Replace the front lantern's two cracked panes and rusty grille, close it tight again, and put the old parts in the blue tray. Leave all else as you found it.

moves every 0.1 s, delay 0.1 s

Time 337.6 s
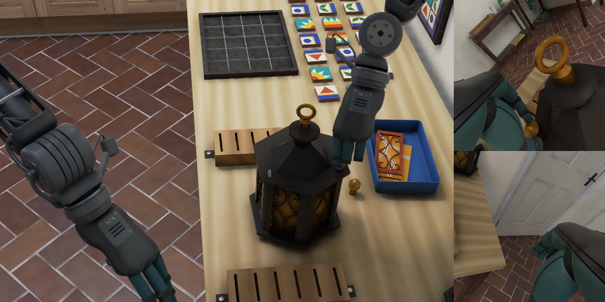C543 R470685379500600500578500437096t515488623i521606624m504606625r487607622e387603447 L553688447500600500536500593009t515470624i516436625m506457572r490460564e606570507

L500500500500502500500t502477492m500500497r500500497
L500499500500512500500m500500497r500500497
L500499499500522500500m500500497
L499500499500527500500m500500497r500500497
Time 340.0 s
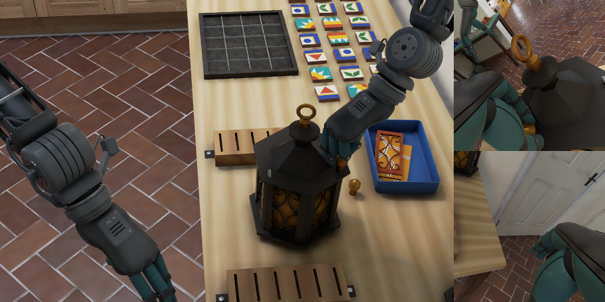C543 R470685379500600500578500437096t515488623i521606624m504606625r487607622e387603447 L552688448499600501587501550009t518470624i517437625m507455563r490457556e607567498

L502493497t499504500i499495500e501498504
L502486498t497515500i499485500m500501505r500502504e503492508
L501477501500499500500t496516500i499487501m500502507r500503506e505484511
L504471504500498500500t497510500i499492500m500502508r500503507e506479517
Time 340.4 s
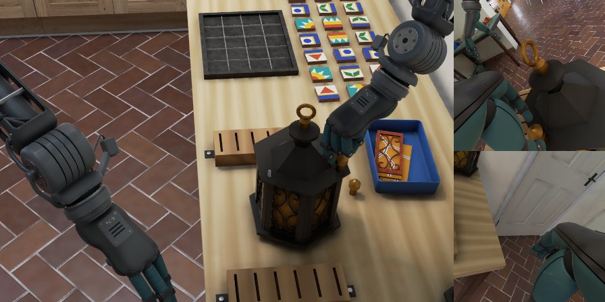C543 R470685379500600500578500437096t515488623i521606624m504606625r487607622e387603447 L553683447500600500587500550024t517480624i515426625m507456566r490458558e607565499

L511479513500497500500i500498500m500500506r500501506e503488534
L519494523500496500500t500499500m500500504r500500504e497502549
L525512531500495500500e490515554
L528523534500494500500r500500501
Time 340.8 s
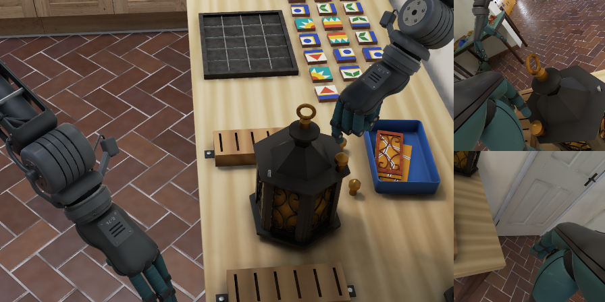C543 R470685379500600500578500437096t515488623i521606624m504606625r487607622e387603447 L560678456500600499583500555031t515486624i515422625m507457573r490460565e607562519

L526529537500493500500m500500501
L522531538500493500500
L515532540500494500500
L509532541500494500500
